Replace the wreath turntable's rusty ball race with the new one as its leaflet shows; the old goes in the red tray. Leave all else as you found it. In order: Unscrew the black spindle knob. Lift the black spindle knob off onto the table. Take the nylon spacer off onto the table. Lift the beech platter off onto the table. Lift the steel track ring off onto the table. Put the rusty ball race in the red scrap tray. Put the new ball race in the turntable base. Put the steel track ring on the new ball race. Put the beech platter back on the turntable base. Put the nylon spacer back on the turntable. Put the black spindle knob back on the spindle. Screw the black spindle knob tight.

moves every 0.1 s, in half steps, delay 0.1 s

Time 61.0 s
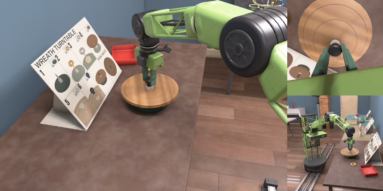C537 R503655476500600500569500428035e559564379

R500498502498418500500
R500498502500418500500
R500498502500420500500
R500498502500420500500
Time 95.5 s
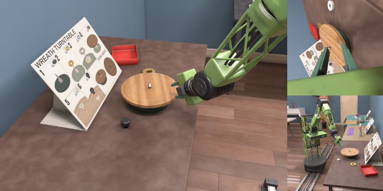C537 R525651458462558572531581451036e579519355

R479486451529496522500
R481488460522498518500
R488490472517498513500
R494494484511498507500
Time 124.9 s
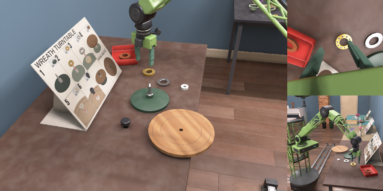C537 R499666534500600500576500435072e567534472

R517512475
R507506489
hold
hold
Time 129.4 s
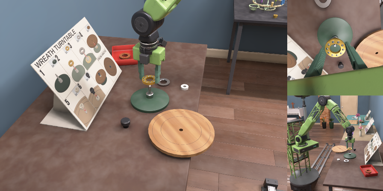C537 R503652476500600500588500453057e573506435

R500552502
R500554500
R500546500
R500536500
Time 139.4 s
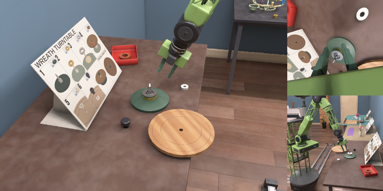C537 R517653489467591525584541464036e588497438

R514502516504502507500
R515502514506502508500
R514502510506502508500
R514502512504502507500
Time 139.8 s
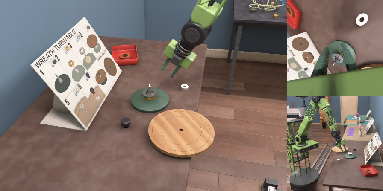C537 R520654492461588528580548464036e590497440

R515502512504502509500
R525502523508500517500
R539504535514498524500
R551508542515494529500
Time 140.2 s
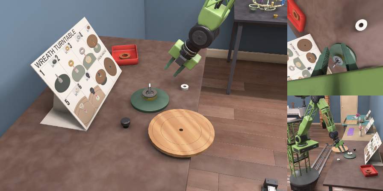C537 R524654495454583533576556466036e592497443

R554506540517490531500
R552504540514490533500
R550504538512490532500
R550504538510492534500
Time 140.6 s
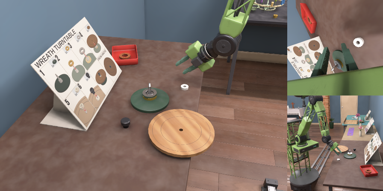C537 R535655504436566538563574477036e597502457

R551502536510492535500
R547502535507494537500
R542502531506496534500
R533502525503496528500
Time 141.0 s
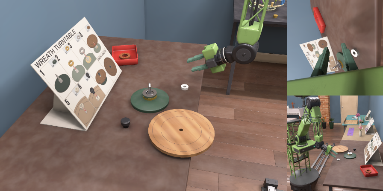C537 R546655511419546538544589486036e604512477

R524502519501498521500
R514500512501498513500
hold
hold
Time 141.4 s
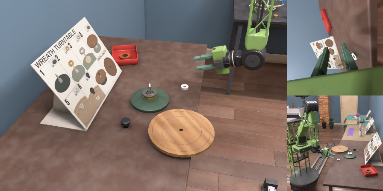C537 R551656515413532537530595488036e608520489

hold
hold
B499503499
B495507498
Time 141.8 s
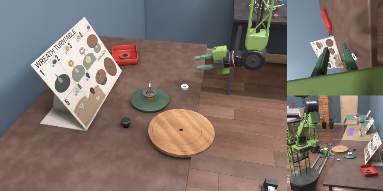C537 R551656515412531537529595488036e608520490

B490513496
B487521494
B483527492
B478532491
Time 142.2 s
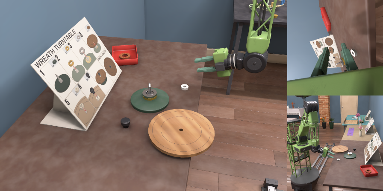C537 R551656510413532538529595488036e608520485

B475537489
B471542487
B467546486
B464550485
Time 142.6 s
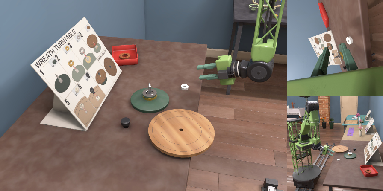C537 R552656494414532541529595487036e607520469

B462553484
B459554483
B456555483
B455557482
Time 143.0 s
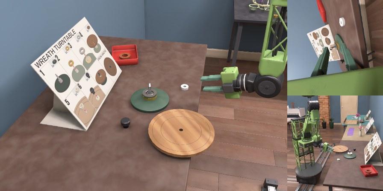C537 R553656473416532545528595485036e607520445

B454557482
B453555482
B454554482
B455552483
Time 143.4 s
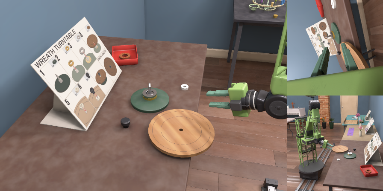C537 R554655448419531550527595484036e606520418

B455549484
B457546484
B459542485
B462538487
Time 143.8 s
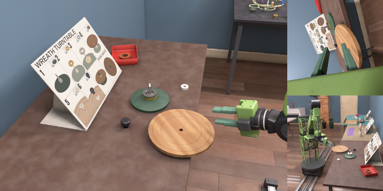C537 R555656426422532553526595483036e605520392

B467534488
B471529490
B475523492
B480518493
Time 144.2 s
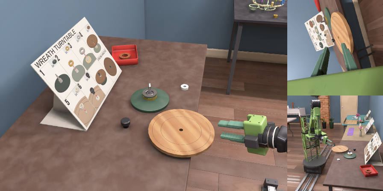C537 R556656410423531556526595482036e605520374

B486514495
B492509497
hold
hold
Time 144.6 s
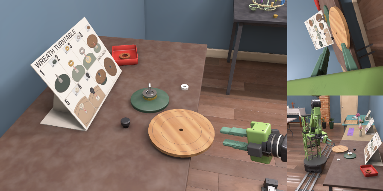C537 R556655404424532557525595481036e605520365

hold
hold
R500502500
R500512502505500505500
R499522504510500511500
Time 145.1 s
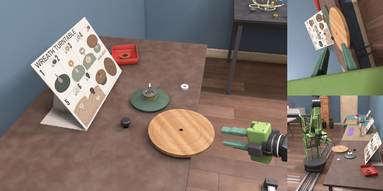C537 R556656404424532557525595481036e605520366

R497538505512500518500
R497544503515500522500
R491552510518500525500
R484552514520500526500
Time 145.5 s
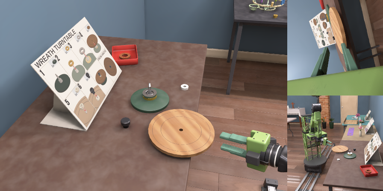C537 R555662405421518559515598489036e603536378

R469542525513500520500
R451520537508500510500
R447504538
R455502532
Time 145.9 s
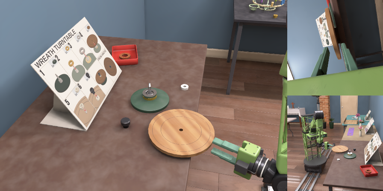C537 R549670410420501560501600500036e595555389

R469500523
R476498514500502500464
R485500511
hold
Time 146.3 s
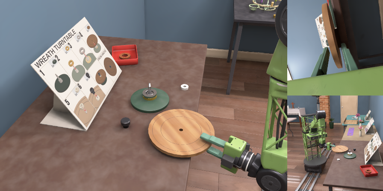C537 R541671416420501560501600500036e589555387

R500500502
hold
hold
hold
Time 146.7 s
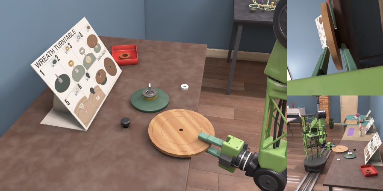C537 R541671417420501561501600500031e588555387

hold
hold
hold
hold
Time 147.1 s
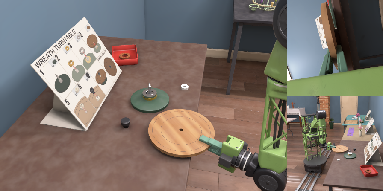C537 R541671417420500561501600500012e588555387

hold
R501500502
hold
R502500500500500500500
R500500500
hold
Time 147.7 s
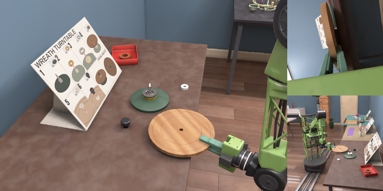C537 R541671417420500560500600500012e589555387

R500488500
R500470500
R500442500
R500422500
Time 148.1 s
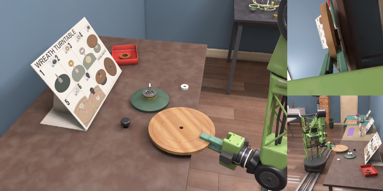C537 R541667417420502560502600499012e589552385

R490414514501504502500
R474422539503508505500
R458444561503514505500
R447466577501518502500
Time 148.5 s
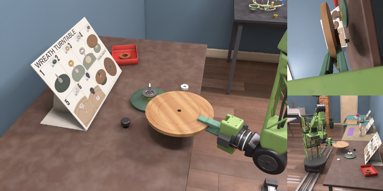C537 R537651422423501564501600500012e590536374

R441482584501520502500
R440490588503522503500
R440496588503522503500
R440496588502520500500
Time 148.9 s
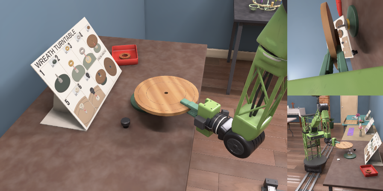C537 R525647441434501575500600500012e580534369

R443496585502520500500
R447494579501520502500
R455498565501516502500
R465496547504512501500
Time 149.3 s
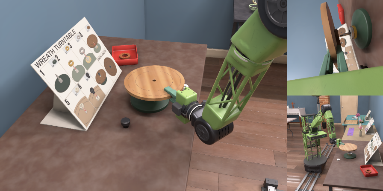C537 R514646458446501584500600499012e570538367

R480498528
hold
R500500502501500502500
hold
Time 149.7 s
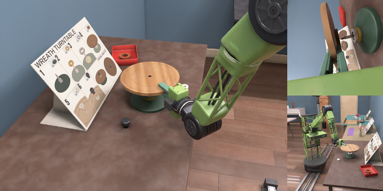C537 R510646463449501586501600499012e566540367

hold
R500504500
R498516500
R498524500
